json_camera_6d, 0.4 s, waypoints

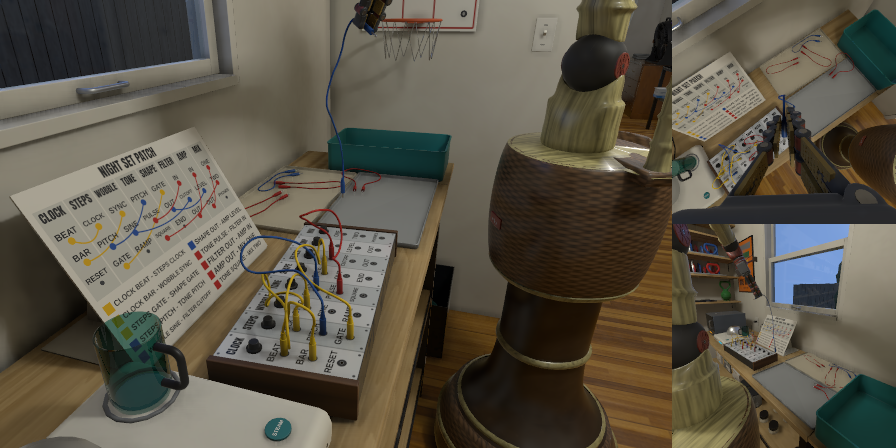R 51 -356 774, -32 66 68, 77 -24 59, 8. Base. Camera 1318, 0 -91 -42
{"arm": {"position": [0.051, -0.356, 0.774], "rotation": [-0.558, -0.713, 0.425, 0.766, -0.245, 0.594], "gripper": 0.008}, "base": [0.000, 0.000, 0.000]}

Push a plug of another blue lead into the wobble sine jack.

{"arm": {"position": [0.086, -0.333, 0.724], "rotation": [-0.629, -0.700, 0.340, 0.692, -0.303, 0.656], "gripper": 0.000}, "base": [0.000, 0.000, 0.000]}
